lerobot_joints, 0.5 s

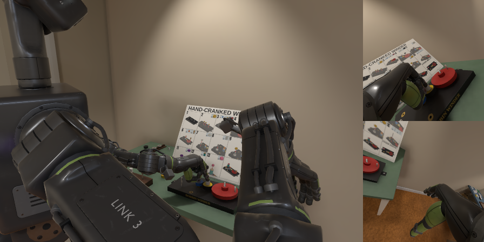R joints 40 76 -29 125 64 -79 42, 431 -332 968, 0 0 -100, 100 1 0, 96, tips 15 -12 123, 21 106 124, 4 106 125, -13 107 122, -28 104 102. L joints 37 25 -72 116 -25 -75 77, 487 2 859, 58 -14 -80, -81 6 -59, 0, tips 21 -44 81, 16 -53 126, 6 -44 74, -10 -41 66, -22 -39 60. Torso joints 381. Base. Camera 17 -589 1264, 52 82 -24, 85 -53 -1
{"right_j1.pos": 40.2, "right_j2.pos": 75.7, "right_j3.pos": -28.8, "right_j4.pos": 125.2, "right_j5.pos": 63.6, "right_j6.pos": -78.7, "right_j7.pos": 41.7, "right_grip.pos": 100, "right_thumb_x.pos": 15.0, "right_thumb_y.pos": -12.1, "right_thumb_z.pos": 123.1, "right_index_x.pos": 21.1, "right_index_y.pos": 105.7, "right_index_z.pos": 124.2, "right_middle_x.pos": 4.0, "right_middle_y.pos": 106.4, "right_middle_z.pos": 125.3, "right_ring_x.pos": -12.5, "right_ring_y.pos": 106.7, "right_ring_z.pos": 121.6, "right_little_x.pos": -28.1, "right_little_y.pos": 104.4, "right_little_z.pos": 102.2, "left_j1.pos": 37.4, "left_j2.pos": 24.6, "left_j3.pos": -72.2, "left_j4.pos": 116.4, "left_j5.pos": -24.6, "left_j6.pos": -74.6, "left_j7.pos": 77.1, "left_grip.pos": 0, "left_thumb_x.pos": 21.1, "left_thumb_y.pos": -44.2, "left_thumb_z.pos": 80.6, "left_index_x.pos": 16.3, "left_index_y.pos": -52.7, "left_index_z.pos": 126.0, "left_middle_x.pos": 5.8, "left_middle_y.pos": -43.6, "left_middle_z.pos": 74.4, "left_ring_x.pos": -9.9, "left_ring_y.pos": -40.6, "left_ring_z.pos": 66.4, "left_little_x.pos": -22.5, "left_little_y.pos": -39.1, "left_little_z.pos": 60.1, "t1.pos": 380.5, "forward.pos": 0.0, "left.pos": 0.0, "turn_left.pos": 0.0}

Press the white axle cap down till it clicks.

{"right_j1.pos": 40.3, "right_j2.pos": 75.7, "right_j3.pos": -28.8, "right_j4.pos": 125.3, "right_j5.pos": 63.7, "right_j6.pos": -78.7, "right_j7.pos": 41.8, "right_grip.pos": 100, "right_thumb_x.pos": 14.9, "right_thumb_y.pos": -12.0, "right_thumb_z.pos": 123.1, "right_index_x.pos": 21.1, "right_index_y.pos": 105.6, "right_index_z.pos": 124.3, "right_middle_x.pos": 3.9, "right_middle_y.pos": 106.3, "right_middle_z.pos": 125.3, "right_ring_x.pos": -12.6, "right_ring_y.pos": 106.7, "right_ring_z.pos": 121.6, "right_little_x.pos": -28.2, "right_little_y.pos": 104.3, "right_little_z.pos": 102.2, "left_j1.pos": 39.9, "left_j2.pos": 24.0, "left_j3.pos": -69.6, "left_j4.pos": 118.9, "left_j5.pos": -19.2, "left_j6.pos": -77.8, "left_j7.pos": 72.6, "left_grip.pos": 0, "left_thumb_x.pos": 21.0, "left_thumb_y.pos": -44.1, "left_thumb_z.pos": 80.5, "left_index_x.pos": 18.9, "left_index_y.pos": -38.4, "left_index_z.pos": 121.3, "left_middle_x.pos": 6.0, "left_middle_y.pos": -43.6, "left_middle_z.pos": 74.9, "left_ring_x.pos": -9.8, "left_ring_y.pos": -40.6, "left_ring_z.pos": 66.3, "left_little_x.pos": -21.6, "left_little_y.pos": -38.6, "left_little_z.pos": 60.8, "t1.pos": 380.4, "forward.pos": 0.0, "left.pos": 0.1, "turn_left.pos": 0.0}
